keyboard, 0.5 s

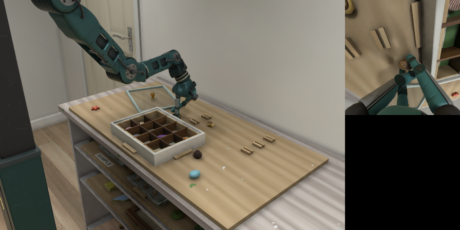R 26 649 1313, -14 99 1, -99 -14 8, 40, tips 0 35 135, 17 10 162, -26 15 163. Base. Camera 694, 0 45 90, 100 1 0

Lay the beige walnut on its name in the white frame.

> x16 index 7 4 2 middle 4 -2 -1
